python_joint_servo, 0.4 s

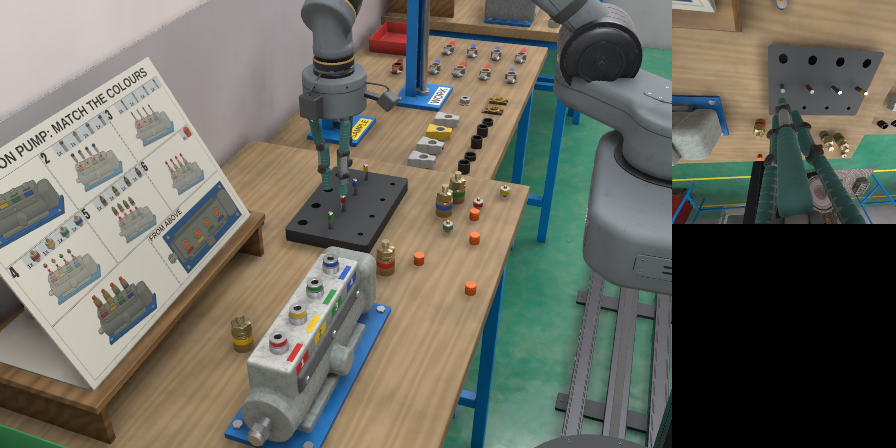R joints 40 -48 38 102 -12 46 -48, 556 -48 882, 0 1 -100, 69 -73 -1, 21. Torso joints 753. Base. Camera 182 950 1512, 30 -78 -56, -94 -34 -3
arm.servo_j([0.703, -0.839, 0.668, 1.784, -0.201, 0.804, -0.838])
arm.gripper.move(0.021)
torso.move(0.753)
base.move(0.000, 0.000, 0.000)

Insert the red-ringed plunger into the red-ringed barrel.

arm.servo_j([0.754, -0.764, 0.761, 1.727, -0.195, 0.755, -0.945])
